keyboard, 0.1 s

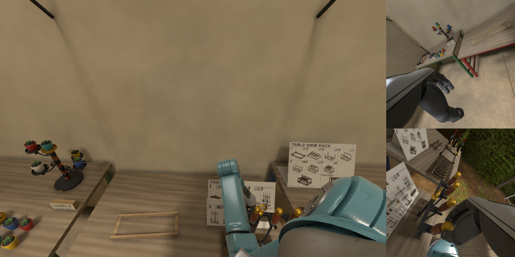R 191 631 379, -18 98 7, 91 19 -37, 19, tips 15 29 124, 22 64 125, 4 63 125. L -373 723 -299, 0 100 0, 65 0 -76, 49, tips 15 -15 124, 21 -79 126, 4 -79 125. Base. Head -41 33. Camera 1705, 0 54 84, 100 0 0

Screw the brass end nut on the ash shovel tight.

R> z5 thumb -1 -4 1 index 0 3 0 middle 0 3 0
